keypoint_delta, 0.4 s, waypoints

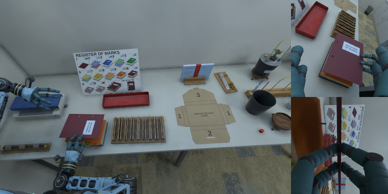R -388 805 321, 5 4 100, -1 -100 4, 0, tips 18 -5 130, 19 6 130, -19 6 131, -19 -6 130. L -518 669 477, 87 49 -6, 19 -43 -88, 112, tips 19 66 131, 19 -66 131, -19 -66 131, -19 66 131. Base. Camera 909, -3 81 58, 100 3 0

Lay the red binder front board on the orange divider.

R498517496503501500503501500t500528480i500459461m500457461r500540463 L500500500 B500500500
